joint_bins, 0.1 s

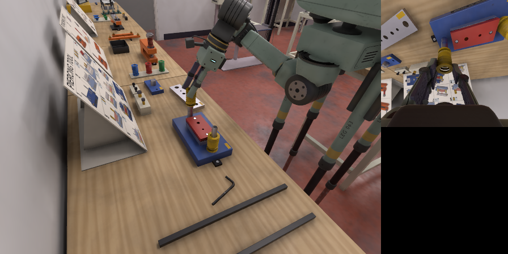R joints 84 103 -54 128 -82 98 65, 618 -121 153, 42 -13 -90, 29 96 0, 33. Torso joints 584. Base. Camera 870 406 477, -33 -69 -64, -91 41 3

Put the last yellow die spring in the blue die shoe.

129 125 123 132 124 125 129 47 128 128 128 128
